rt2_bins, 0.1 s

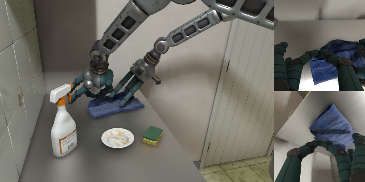R 858 432 65, 39 34 -86, -61 80 4, 1, tips 0 -18 231, 37 140 224, 0 11 233, -37 139 225. L 871 627 72, 54 -11 -83, -25 -97 -3, 4, tips 0 19 231, 37 -137 226, 0 -13 233, -37 -137 226. Camera -133 973 553, 78 -48 -39, -50 -86 5

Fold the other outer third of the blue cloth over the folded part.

0 122 128 128 133 127 132 255 128 129 128 128 126 129 128 127 128 128 126 129 119 128 128 128 122 125 254 128 127 128 128 130 129 128 129 128 128 130 129
